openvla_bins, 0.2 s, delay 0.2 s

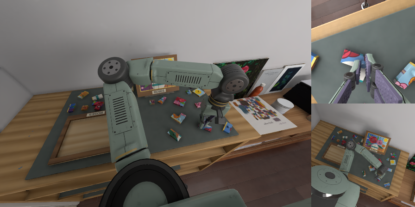R 227 93 493, 0 68 73, -99 -10 9, 9. Base. Camera 465, 0 -68 -73

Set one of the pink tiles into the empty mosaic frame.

102 121 119 128 122 121 0 128 128 128
